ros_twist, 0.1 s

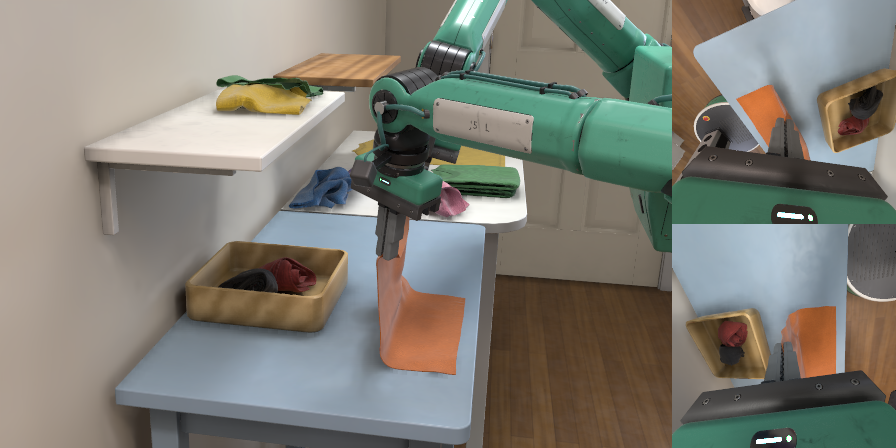R 511 163 977, 22 2 -98, -98 1 -22, 2. L 512 407 971, 11 -18 -98, 85 -50 19, 2. Base. Camera 376 1408 1328, 19 -93 -31, -98 -21 1

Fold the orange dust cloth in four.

right_twist: {linear: {x: 0.085, y: -0.005, z: -0.067}, angular: {x: 0.00, y: 0.00, z: 0.00}}
right_gripper: {position: 0.006}
left_twist: {linear: {x: 0.070, y: 0.001, z: -0.057}, angular: {x: -0.01, y: -0.16, z: 0.01}}
left_gripper: {position: 0.001}
cmd_vel: {linear: {x: 0.000, y: 0.000}, angular: {z: 0.00}}
